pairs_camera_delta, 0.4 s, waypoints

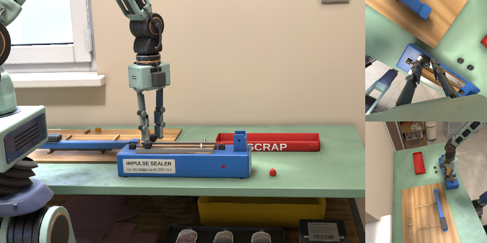R -81 28 1615, 4 97 23, 78 -17 60, 30. Base. Camera 504, -5 -97 -23

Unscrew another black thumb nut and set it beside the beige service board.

position x=+0 y=+0 z=+0 rotation rx=+2.0 ry=+49.3 rz=+12.0 | base forward=+0 left=+0 turn_left=+0.0
